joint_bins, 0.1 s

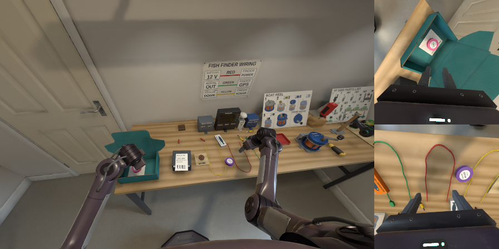R joints 21 5 36 75 -21 -84 -23, 548 -445 108, 24 3 -97, -14 99 0, 79. L joints 3 19 -14 115 -34 -89 -3, 504 205 200, 46 19 -87, 70 52 49, 30. Torso joints 889. Base. Camera 137 -12 784, 71 -8 -70, -12 -99 0

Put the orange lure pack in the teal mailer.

128 128 128 128 128 128 128 184 128 128 128 128 128 128 128 69 128 130 106 128
